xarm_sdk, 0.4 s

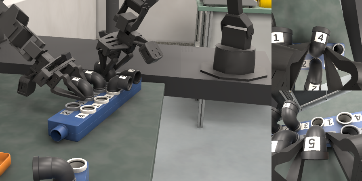R 468 105 47, 4 78 -63, 100 -5 0, 43. L 345 135 71, -17 -38 -91, -91 42 -1, 30. Camera 1301 391 377, -92 -18 -34, -20 98 2
right.set_servo_cartesian([468.0, 105.0, 46.6, -179.6, -50.9, 86.6])
right.set_gripper_position(555)
left.set_servo_cartesian([345.4, 135.5, 70.9, -179.5, -24.6, -115.0])
left.set_gripper_position(387)

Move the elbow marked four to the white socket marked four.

right.set_servo_cartesian([468.0, 105.0, 46.6, -179.7, -50.9, 86.7])
left.set_servo_cartesian([344.0, 133.9, 88.4, -178.5, -24.4, -132.3])
left.set_gripper_position(259)
